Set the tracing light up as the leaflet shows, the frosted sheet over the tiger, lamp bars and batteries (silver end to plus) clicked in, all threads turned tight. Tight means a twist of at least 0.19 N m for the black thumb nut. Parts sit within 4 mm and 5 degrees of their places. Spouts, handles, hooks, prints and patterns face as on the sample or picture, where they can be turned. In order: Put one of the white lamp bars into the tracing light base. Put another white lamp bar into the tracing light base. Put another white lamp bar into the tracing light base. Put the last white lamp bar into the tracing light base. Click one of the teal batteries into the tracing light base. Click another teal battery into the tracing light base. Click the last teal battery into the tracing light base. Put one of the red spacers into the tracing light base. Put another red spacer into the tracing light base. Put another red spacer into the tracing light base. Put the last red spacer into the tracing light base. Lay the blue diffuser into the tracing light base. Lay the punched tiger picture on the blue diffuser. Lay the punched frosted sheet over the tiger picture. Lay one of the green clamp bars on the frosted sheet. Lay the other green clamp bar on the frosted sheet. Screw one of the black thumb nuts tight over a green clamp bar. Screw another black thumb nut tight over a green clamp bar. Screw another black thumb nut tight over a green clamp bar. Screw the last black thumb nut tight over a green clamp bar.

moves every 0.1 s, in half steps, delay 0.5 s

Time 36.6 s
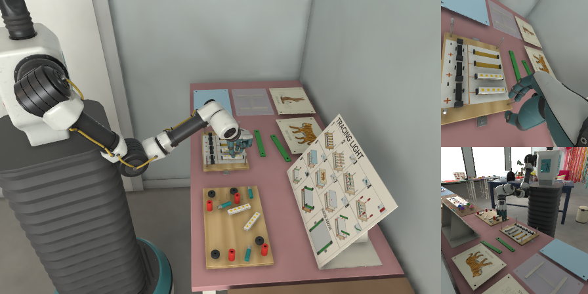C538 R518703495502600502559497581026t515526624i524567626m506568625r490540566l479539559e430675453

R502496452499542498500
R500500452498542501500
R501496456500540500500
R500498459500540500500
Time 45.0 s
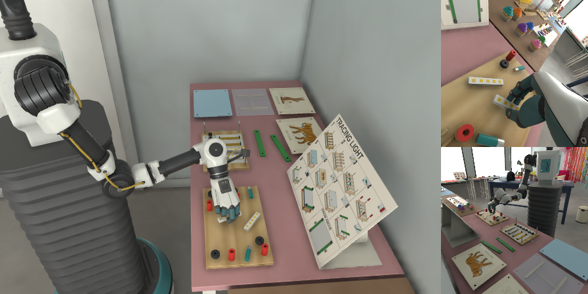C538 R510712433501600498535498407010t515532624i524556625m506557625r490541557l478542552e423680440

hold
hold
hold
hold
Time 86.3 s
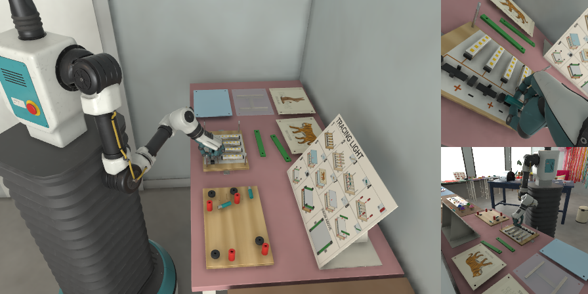C538 R494721511500600498600500503002t518534605i519558607m506545563r490542556l478541551e425685445

R498498501t500500501i500499500
Rt500498500i500502500
R498496501t500496500i500504500
R496484502t500495501
R501472502t500497500i500503500
R517472499503500501500i499503500m500499505r500500503l500499503
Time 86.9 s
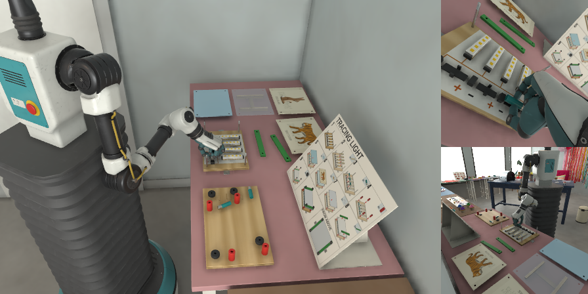C538 R494721511500600498600500503003t518534606i518558607m506545563r490542556l478541551e425685445

R532482498504500500500m500498507r500499504
R527496497m500498507r500498507l501498506
R511506500t500500501i500501501m500500506l500499503
R498514501m500500505r500499504
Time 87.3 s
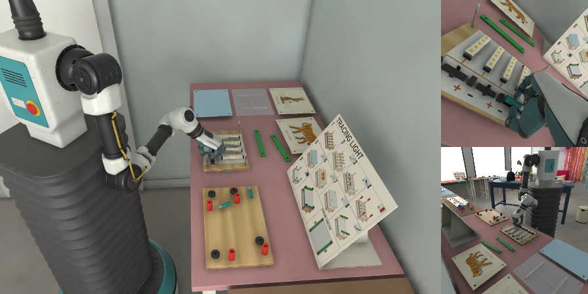C538 R494720511500600498600500503009t518530606i518562607m506545563r490542556l478541551e425685445

R496518502r500500502l500500502
R496522502t500499501r500500502
R498524501
R498522501t501496503l501500502
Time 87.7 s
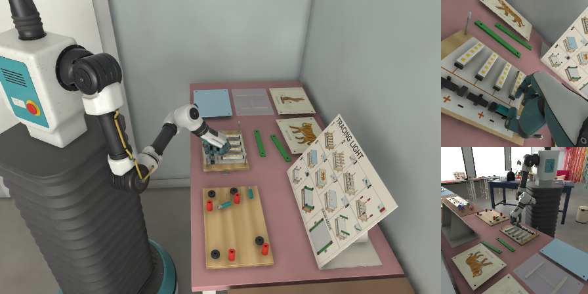C538 R499718510499600500600501503010t518529606i518565607m506543571r490540563l479539556e431684443

hold
R497516499t501495505
Rt501494505
R496514500t502493506
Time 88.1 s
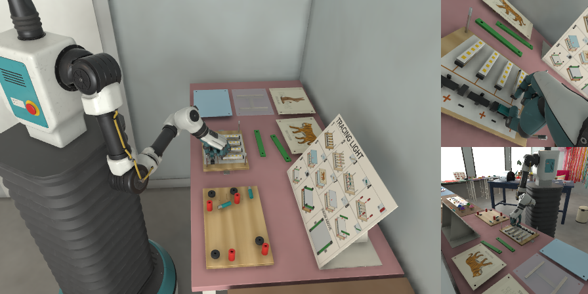C538 R499720510500600500600500503007t517532604i518565608m506543574r490540565l478539558e431684443

R496510500
R496502500t502492506
R496494500
R494484502t501491506
R494478502
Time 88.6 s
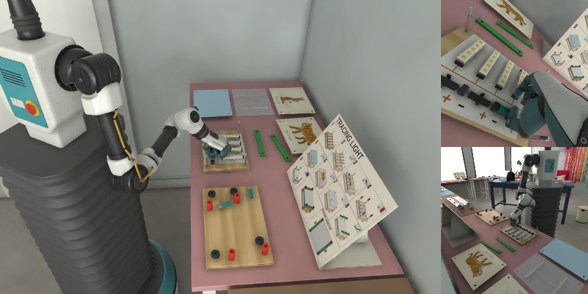C538 R499720510500600500600500503008t517531604i518565608m506543574r490540566l479539559e431684443

R494482502t500495502
Rt499503497
Rt499506496
hold
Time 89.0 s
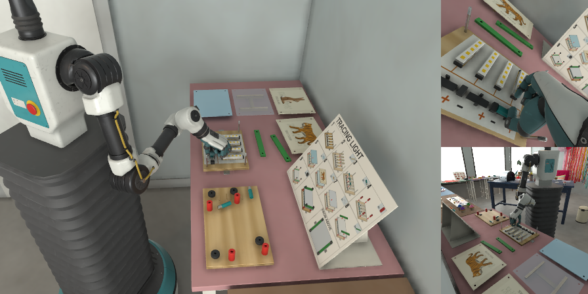C538 R499719510499600500600501503012t518527609i518565608m506543574r490540566l479539559e431684443

hold
Rr500500501
hold
R500498504
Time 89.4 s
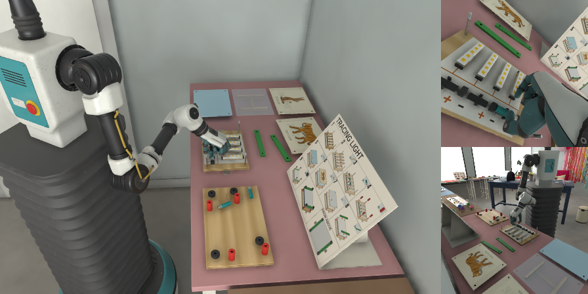C538 R499717510500600500600500503014t518526608i518565608m506543574r490540566l479539559e431684443

hold
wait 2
R499476503500498500500t500499500i500501500
R499454503500494500500
R503440507500482500500
